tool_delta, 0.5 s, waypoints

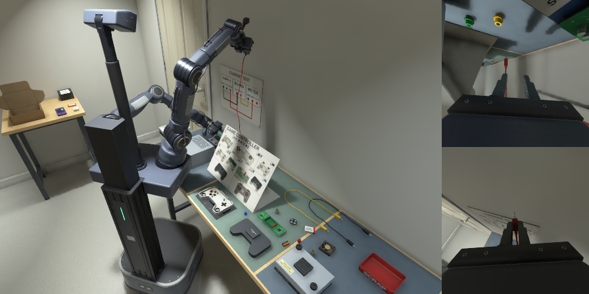R 126 335 1396, 35 62 71, 86 9 -51, 11. L 21 861 1408, 80 41 -43, 48 -1 88, 34. Base. Camera 980, -1 56 83, 100 2 0

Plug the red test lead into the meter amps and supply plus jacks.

R500500500500500500489 B500500500
